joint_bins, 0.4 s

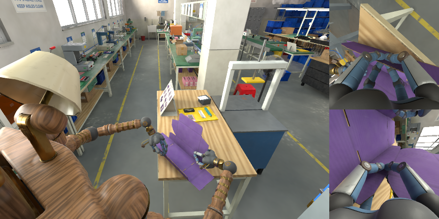R joints 48 38 -50 78 92 -78 -21, 793 -194 71, 27 88 -38, 80 1 60, 7, tips 0 -12 178, 11 2 177, -6 15 177, -18 2 180. L joints 45 59 -83 102 82 -75 -14, 662 21 64, -1 -57 -82, -42 75 -51, 2, tips 0 12 177, 12 2 177, 0 -10 176, -10 -1 177. Torso joints 283. Base. Camera -33 -467 1019, 69 47 -54, 56 -83 0

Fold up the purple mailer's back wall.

120 135 130 109 135 130 173 50 128 115 129 141 126 129 132 140 130 115 126 127 127 129 128 127 128 127 128 0 128 128 127 126 129 126 128 128 128 125 127 133 129 128 128 128
